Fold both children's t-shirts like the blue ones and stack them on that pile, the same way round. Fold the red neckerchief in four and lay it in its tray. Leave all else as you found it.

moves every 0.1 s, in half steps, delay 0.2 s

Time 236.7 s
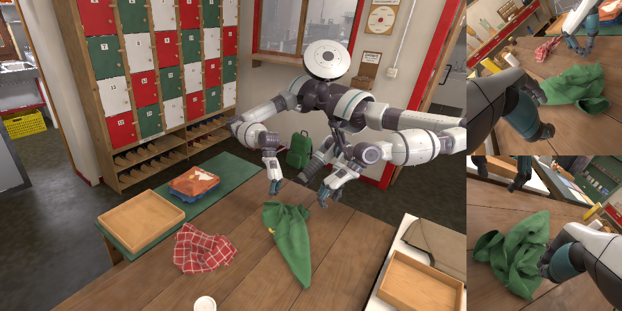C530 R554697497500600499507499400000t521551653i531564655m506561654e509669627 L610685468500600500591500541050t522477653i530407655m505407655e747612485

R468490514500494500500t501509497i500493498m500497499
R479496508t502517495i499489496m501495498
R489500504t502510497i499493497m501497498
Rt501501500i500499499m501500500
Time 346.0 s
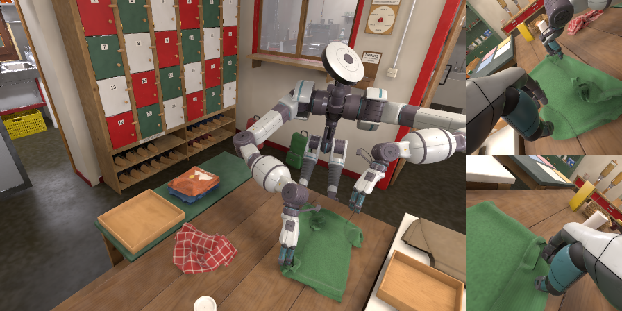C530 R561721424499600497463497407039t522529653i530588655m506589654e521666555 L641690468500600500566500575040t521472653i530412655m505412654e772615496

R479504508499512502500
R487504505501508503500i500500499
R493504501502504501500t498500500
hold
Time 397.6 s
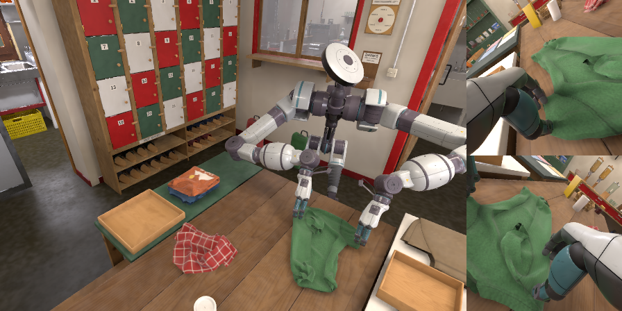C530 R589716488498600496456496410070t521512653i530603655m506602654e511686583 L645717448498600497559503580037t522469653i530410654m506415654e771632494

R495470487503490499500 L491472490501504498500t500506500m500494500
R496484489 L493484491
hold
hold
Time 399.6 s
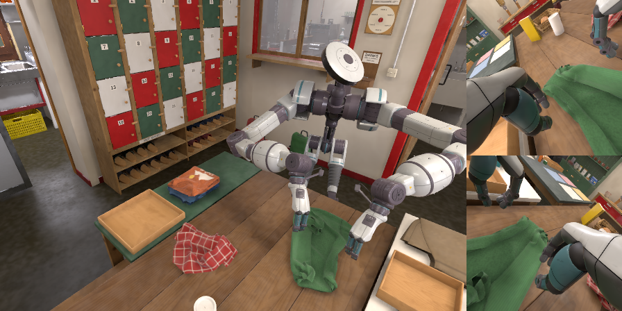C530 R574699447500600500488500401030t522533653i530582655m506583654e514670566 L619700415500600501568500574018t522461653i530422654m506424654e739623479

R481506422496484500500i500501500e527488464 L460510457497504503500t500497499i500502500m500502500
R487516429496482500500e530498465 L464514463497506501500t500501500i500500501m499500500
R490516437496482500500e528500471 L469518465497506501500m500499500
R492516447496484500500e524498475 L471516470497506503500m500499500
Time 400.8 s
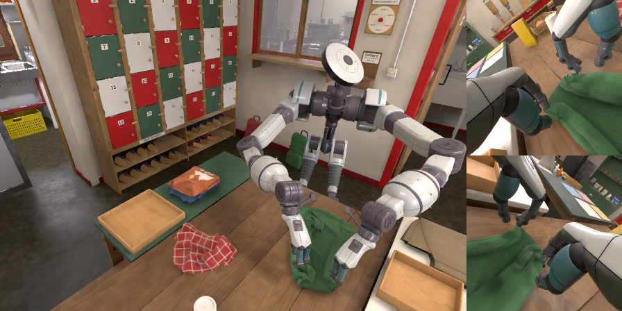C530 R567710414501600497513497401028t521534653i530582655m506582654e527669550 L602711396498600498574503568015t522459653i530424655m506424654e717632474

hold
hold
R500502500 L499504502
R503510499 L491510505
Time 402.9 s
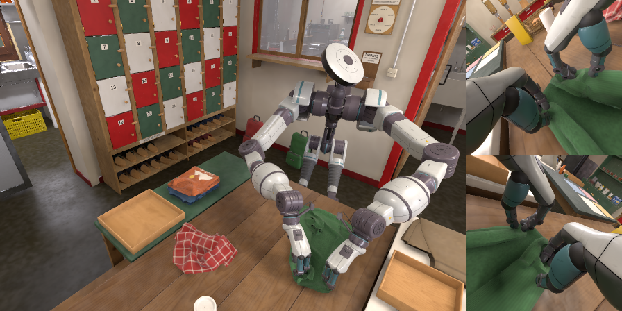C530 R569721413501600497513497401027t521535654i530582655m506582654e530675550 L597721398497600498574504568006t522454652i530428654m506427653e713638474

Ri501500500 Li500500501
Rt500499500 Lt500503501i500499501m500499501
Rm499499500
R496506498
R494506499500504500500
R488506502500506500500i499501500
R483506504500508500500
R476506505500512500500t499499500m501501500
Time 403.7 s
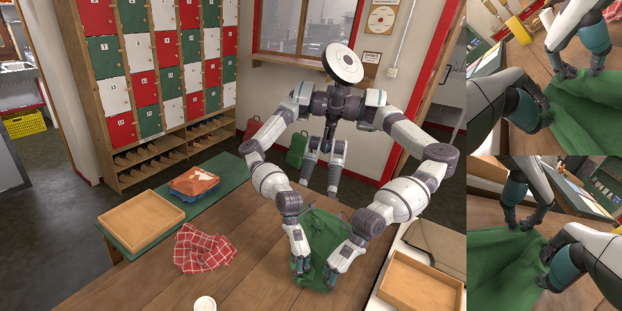C530 R569721413501600497512497401027t522534654i531582655m505581654e530675550 L597721398497600498574504568009t521457653i530428654m506427654e713638474

R474506504500514500500 Lt500501500
R472508503499514502500
R472508503499514502500i500499500
R472506505500514500500t498498500
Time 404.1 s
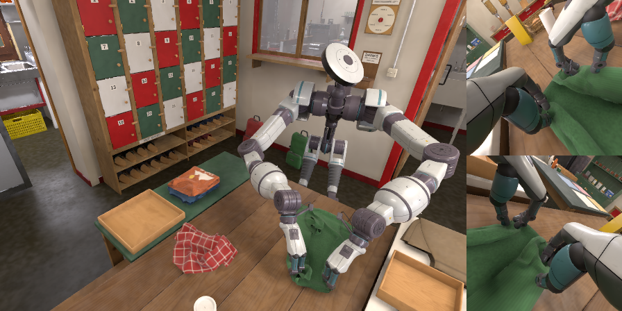C530 R565721414501600497505497400027t522535653i530582655m506582654e529676552 L597721398497600498574504568009t522457653i530428654m506427654e713638474

R472508505500512500500
R474508504499512502500t497497500
R477506503499510502500
R481508503500508500500t496497500
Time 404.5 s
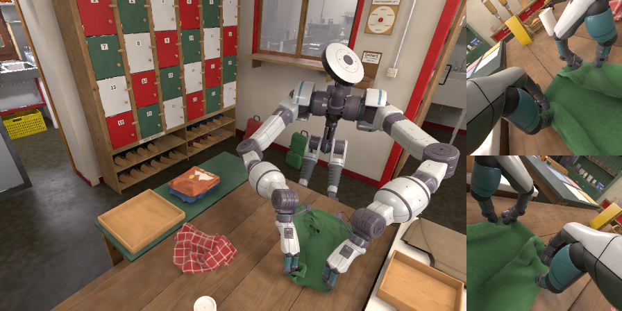C530 R560721415501600496495496400026t523535653i530582655m506582654e527676553 L597721398497600498574504568010t521458653i530427654m506427654e713638474

R487506501
Rt497497500
hold
hold
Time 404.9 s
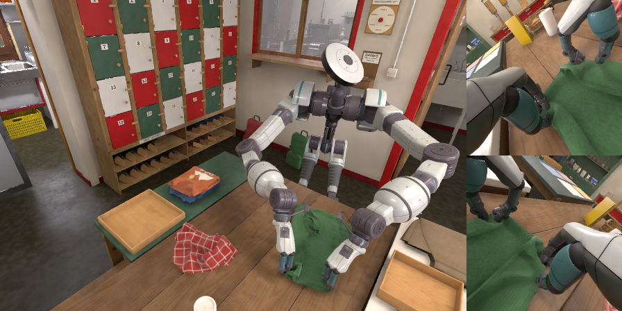C530 R556721416500600496489496401028t521534653i530581655m506582654e526677554 L597721398497600498574504568010t521458653i530427654m506427654e713638474

Rt499499501
Ri500501500
R498502499t500500501i500499500
R498496499t501504499i500496499m500498499 L500498500
R498486499t501505499i500495499m500497500 L500486500
R500468500t501503499 L501468498
R502452501t500498501i500503501m500501501 L501452498
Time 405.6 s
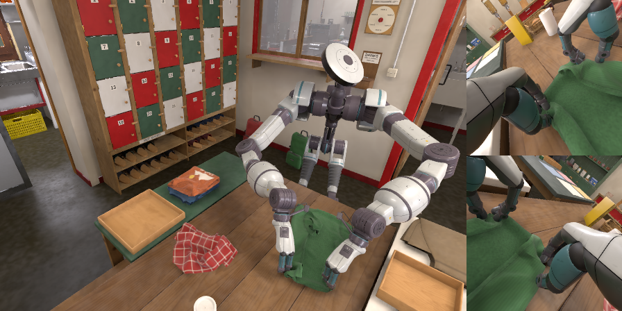C530 R556721416500600496489496401025t521535653i530579654m506581654e526676555 L597720398497600498574503568010t521458653i530427654m506427654e713637474

R502444501 L500444500t500502500i500497500m500498500e508470501
R502448501 L501450503500502500500e508470501
R500460504502500501500t500499500i500502500 L501464503502508501500
R499474506 L503482503503512499500
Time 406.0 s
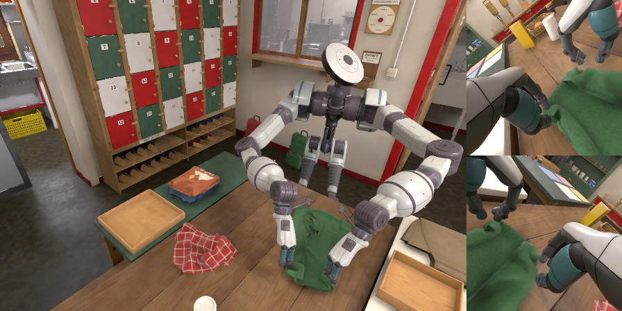C530 R556711416500600496489496401026t521535654i530581655m506581655e525673554 L597710398497600498574504568013t521458653i530426654m506425654e714633474

R498488504 L502494501
R500496500 L500496500500502500500
hold
hold
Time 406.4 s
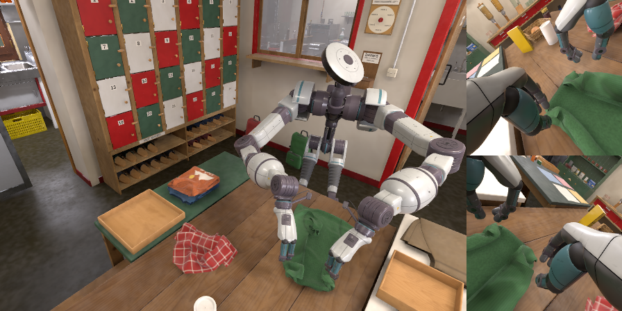C530 R556706417500600497489497401027t521534653i530582655m506581655e524670554 L598707399498600499577503563015t521460653i530424655m506424654e715631474

R499488517500498500500t500498500i500502500m500502500 L509492510500508500500t500503500i500497500m500497500
R497478533501496498500t500495500i500505500m500506500 L518486519500516500500t500507500i500494500m500493500
R494474550501496498500m500505500 L528482527501518498500i500493500m500493500
R496476559e461494540 L532486531501518498500t500505500
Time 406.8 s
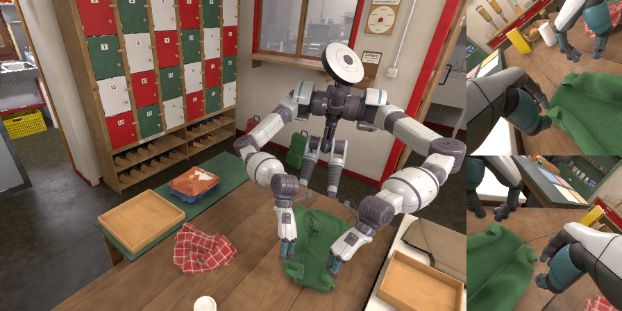C530 R556704419500600497490497401029t521533653i530583655m506582655e523670554 L599706400498600498580503560018t521461653i530423654m506423654e717631474

R497480568502498501500 L537488536501520498500
R496482575 L541492537503520499500e552496511
R496484581504498500500 L544492541503520499500
R495484587504496500500 L545492543503520499500
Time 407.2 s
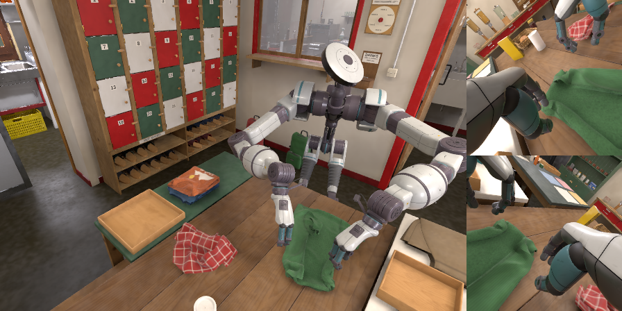C530 R555700432500600497492497400037t521529653i530587655m506587655e515670563 L606702407498600498587502549029t521467653i530417655m506417654e726631475

R496488590 L546494546503520499500
R497490588503498499500 L546496546503520499500
R498492586504498500500e462492562 L544498545503518499500e548500516
R499494584504496500500e465488561 L541498542503518499500e542498514
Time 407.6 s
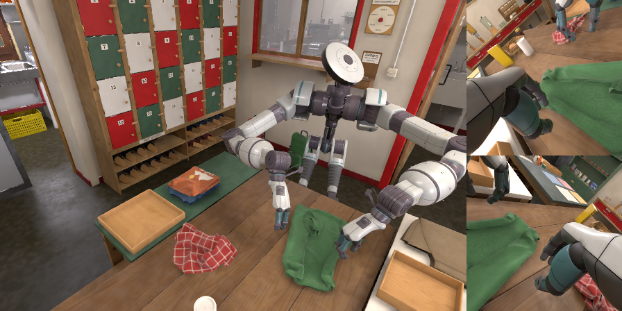C530 R554696450500600497494497400037t521529653i530587655m506587655e506670576 L615701416499600499593502536030t521467653i530417655m506417654e737631478

R499496578e470490559 L537498540503520499500
R501498572e474492554 L534500538503522499500
R502500571503498499500 L532502538503522499500
R505500570 L528504536503524499500
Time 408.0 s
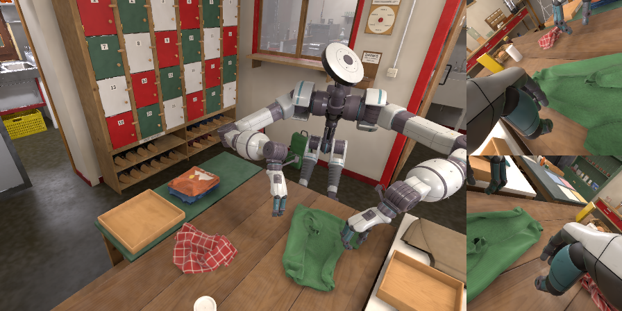C530 R554695467499600498496498400037t521529653i530587655m506587655e499669590 L623700425499600499598501522030t521467653i530417655m506417654e747631482

R504500571503498499500 L527504538502524501500
R506500572 L528508540502524501500
R506500572503498499500 L528510540502524501500e525508513
R509500571 L526510540502524501500e521506511
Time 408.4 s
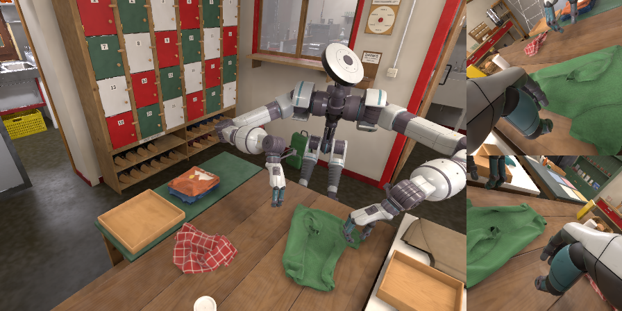C530 R555695480500600499497499400037t521529653i530587655m506587655e494667602 L629701432499600499600501507030t521467653i530417655m506417654e753634484

R509502569503498499500 L525512539504524502500e519510511
R510502568 L523514538504524502500e518514510
R511500561 L521514533502524501500e512512507
R510498557500498500500 L518512529502524501500
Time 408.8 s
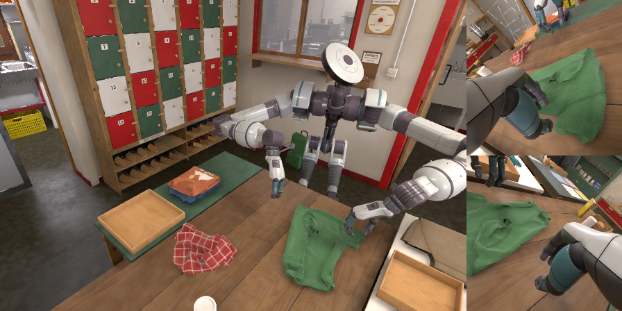C530 R557695497500600499498499400037t521529653i530587655m506587655e491665614 L635703442498600500599502488030t521467653i530417655m506417654e759636487

R511500550 L516514524502522501500
R513502547 L514518519502518501500
R514502539 L512520514500510500500
R512504533 L510522511500504500500
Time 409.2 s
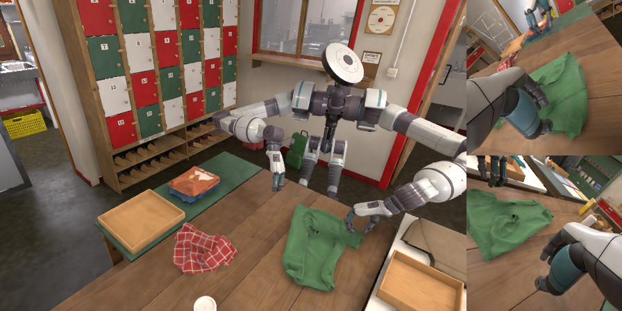C530 R559695509500600499499499400037t521529653i530587655m506587655e489662625 L639706448497600501596503471030t521467653i530417655m506417654e761639489

R512506529 L507524509
R508504521 L506522507
R505504513 L503516503
R503502508e498492504 L502512501
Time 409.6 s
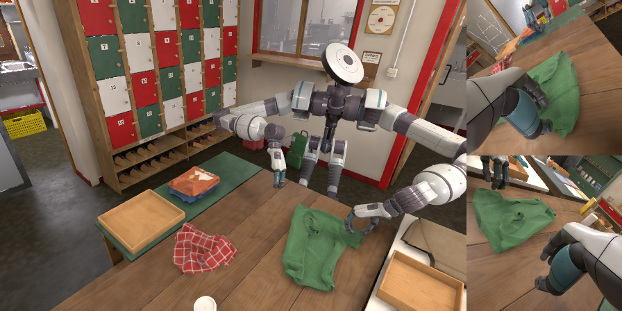C530 R562696516500600499499499400037t521529653i530587655m506587655e488660630 L640711450497600501595503468030t521467653i530417655m506417654e763641490

R503502503
hold
hold
hold
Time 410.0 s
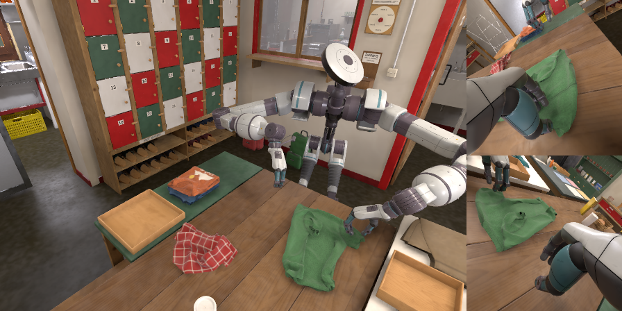C530 R563697517500600499499499400037t521529653i530587655m506587655e488659632 L641713450497600501595503468030t521467653i530417655m506417654e763642490

L499508502
L500522504
L499534506
L498536506
L498528506
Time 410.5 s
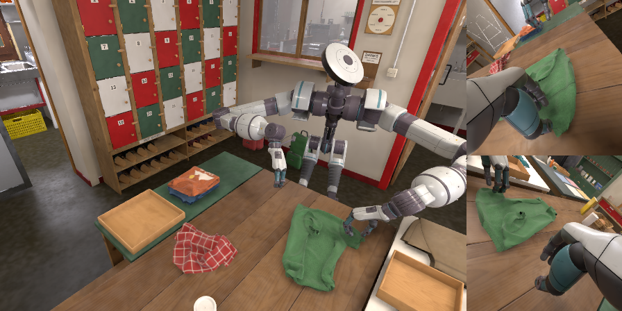C530 R563697518500600500499500400037t521529653i530587655m506587655e488659631 L641716451497600501595503468030t521467653i530417655m506417654e763643490

L498516504
L499506502
hold
L500504500
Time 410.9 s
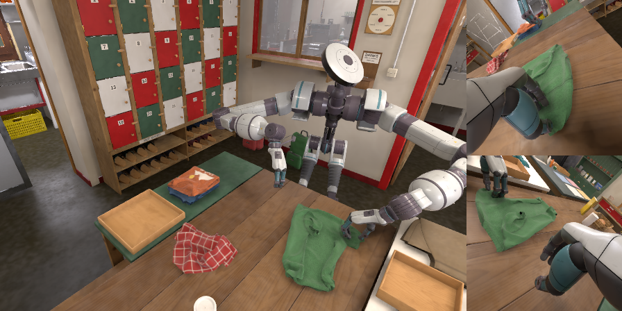C530 R563697517500600500499500400037t521529653i530587655m506587655e488659631 L640721452497600501595503468030t521467653i530417655m506417654e762646490

L500506500
L500506500
L500506500
Lt500501501
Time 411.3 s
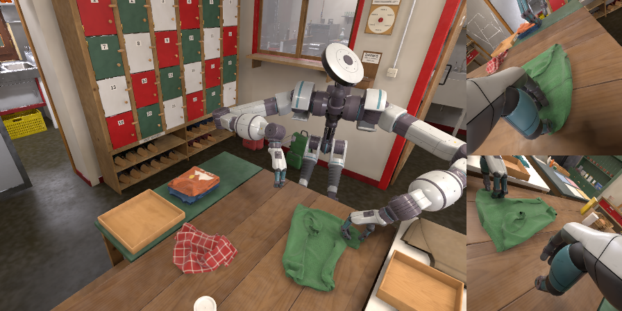C530 R563697518500600500499500400037t521529653i530587655m506587655e488659631 L640722452497600501595503469030t521467653i530417655m506417654e762646490

hold
Lt501501501
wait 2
Lt500497500i500503500m500503500
Lt500495500i500505500m500504500
L500504500t500495500m500504500
Lt500495500i500505500m500505500
L500506500t500495500i500505500m500505500
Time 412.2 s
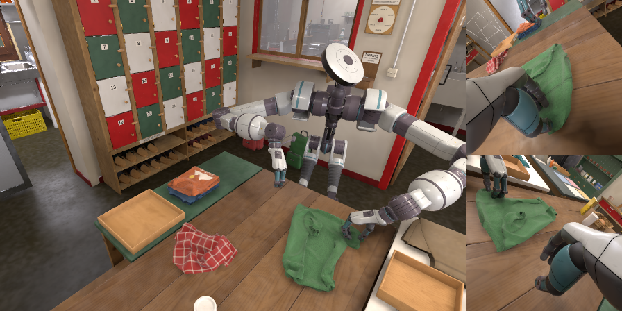C530 R563697518500600500499500400037t521529653i530587655m506587655e488659631 L641722452497600500595503469026t521465653i530419655m506419654e762646490

Lt500495500i500505500m500505500
Lt500495500i500505500m500505500
Lt500494500i500505500m500505500
Lt501494500i500505500m500505500
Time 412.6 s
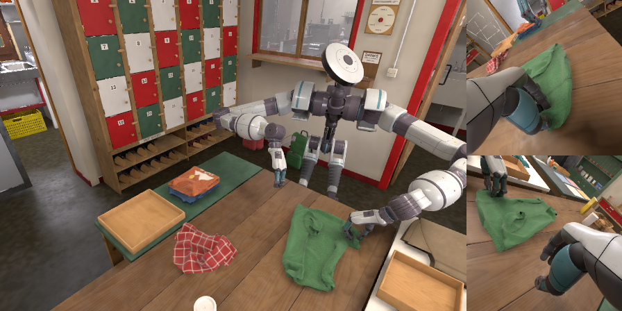C530 R563697518500600500499500400037t521529653i530587655m506587655e488659631 L641722452497600500595503468014t521460654i530426655m506425654e762646490

Lt501494500i500506500m500505500
L499504502t501494500i500506500m500505500
Lt500494500i500507500m500505500
L500506500t500493499i500508499m500506500
